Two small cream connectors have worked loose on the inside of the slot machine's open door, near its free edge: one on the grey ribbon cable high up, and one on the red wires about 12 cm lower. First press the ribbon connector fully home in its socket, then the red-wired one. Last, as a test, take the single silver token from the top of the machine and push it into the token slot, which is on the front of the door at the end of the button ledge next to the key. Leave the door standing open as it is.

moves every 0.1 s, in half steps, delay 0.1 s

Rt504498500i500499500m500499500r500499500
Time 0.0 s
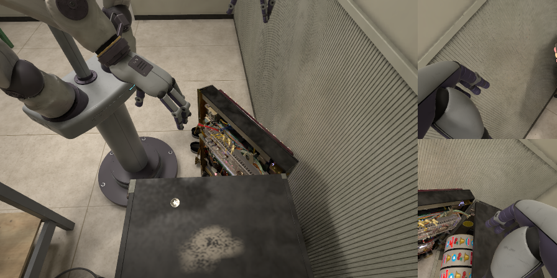C555 R468601347499600500594501465106t516488636i528615637m505616638r482616634 L531590443500600500407500536105t517512636i528385637m505384638r482384634

Rt509487495i500501500m500487501r501491501
Rt509479490i500499500m500487501r501487502
Rt506481491i500497501m500489502r501487502
Ri500497501m500487500r501487501
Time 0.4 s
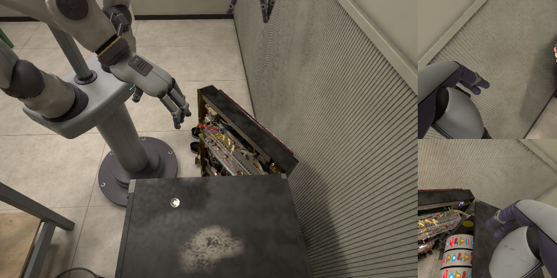C555 R468601347499600500594501465106t526469628i528613638m505603639r484604636 L531590443500600500407500536105t517512636i528385637m506384638r482384634

Ri500498500m500487499r501487501
Rt500496497i500499500m500487499r501487500
Rm500487498r501487499
Rm500487497r501487499
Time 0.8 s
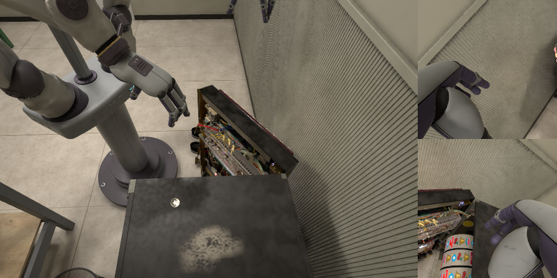C555 R468601347499600500594501465106t527466626i528611638m506587638r485587636 L531590443500600500407500536105t517512636i528385637m506384638r482384634

Rm500488497r501487498
Rm500488496r501488497
Rm500488495r501488497
Rm500488495r501488496
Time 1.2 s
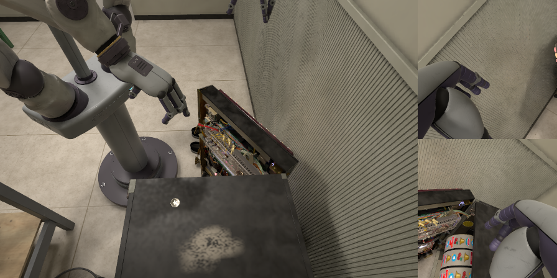C555 R468601347499600500594501465106t527465625i528611638m505571633r486571633 L531590443500600500407500536105t517512636i528385637m505384638r482384634

Rm500489494r501488496 Li500501500r500501500
Rm500489494r501489495 L496508494500496500500t500498501i500504501r500505500
Rm500490493r501489495 L490520484502488501500t500491502i500505501m500503500
Rm500490493r501489494 L484534473504478500500t500498501r500502500
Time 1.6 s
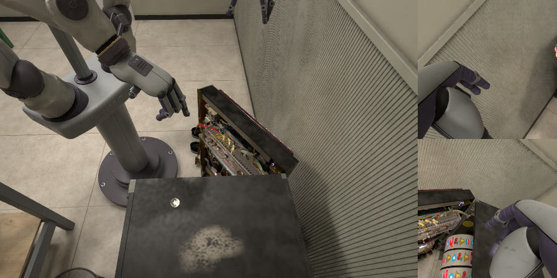C555 R468601347499600500594501465103t527465625i528611638m505556626r488556627 L530592441500600501405499532105t517510636i528389638m505385638r483388634

Rm500491492r501490494 L479546466504470500500t500496501i500503501m500501500r500501500
Rm500491492r501490493 L477550460504466500500t500488503i500508502m500504501
Rm500492492r501491493 L476552458504466500500t500499500i500501500m500501500
Rm500492491r501491492 L475552459504466502500t500494501i500504500m500504500
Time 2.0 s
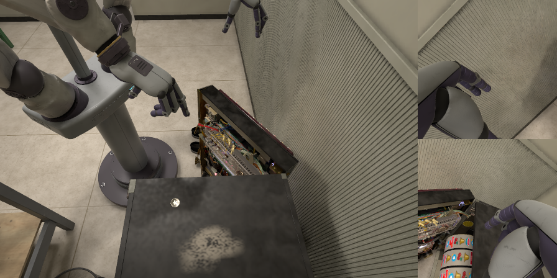C555 R468601347499600500594501465096t527464624i528611638m506544614r489542618 L524604432499600505400499505095t517503638i527394639m505389638r483389634

Rm500493491r501491492 L475554459504466502500t500489502i500506501m500505500
Rm500493491r501492492 L475554459504466500500t500486502i500508501
Rm500494491r500492491 L475552459504466500500t500509498i501495499m500499500
Rm500494490r500493491 L475552459504466502500i501490498m500496500
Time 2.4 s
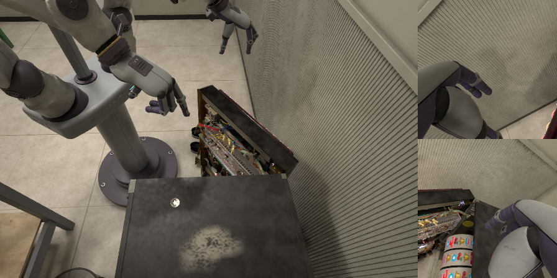C555 R468601347499600500594501465093t527464624i528611638m506536604r489532609 L519614425497600508402499482081t517493640i527399640m506393638r483389634

Rm500495490r500493491 L475554459504464502500
Rm500495490r500494490 L477552459504466500500
Rm500496490r500495490 L476554458506466501500
Rm500497490r500496491 L477562460505468503500
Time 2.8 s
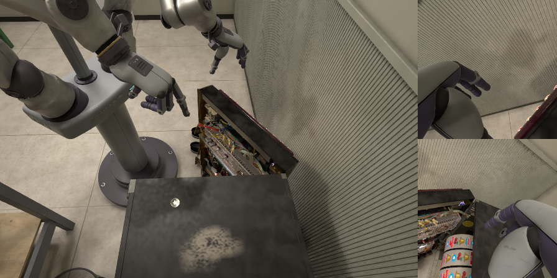C555 R468601347499600500594501465089t527464624i528611638m505529589r490524594 L513628414494599510411500454101t516507637i528390638m505389638r483389634

Rm500498492r500498493 L479574466504470502500
Rr500499494 L483586474502478501500
Rr500500495 L492594485502488501500
Rr500500495 L498586495
